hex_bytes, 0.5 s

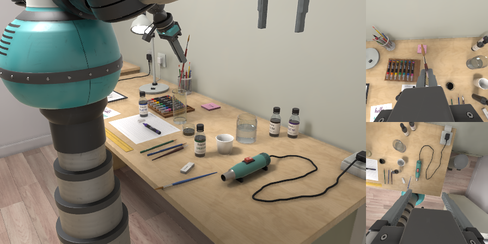R 200 80 694, 0 100 0, 64 0 -77, 80. L -7 251 1172, 38 87 32, 64 0 -77, 6. Camera 496, -1 39 92, 100 2 0

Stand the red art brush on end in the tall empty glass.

800800800800800800000641827A1A800800800FED
